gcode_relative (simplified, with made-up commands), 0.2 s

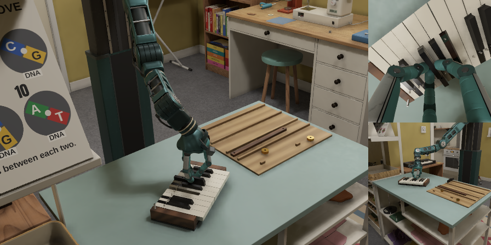R 605 -143 63, 6 -8 -99, -54 -84 4, 8, tips 0 -10 151, 16 9 153, -7 4 151. Base. Camera 1498 -778 836, -73 50 -47, 59 80 -6

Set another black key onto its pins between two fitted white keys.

G91 G1 X0.0 Y-0.1 Z-1.0 A0.0 B0.0 C0.0 S0.0
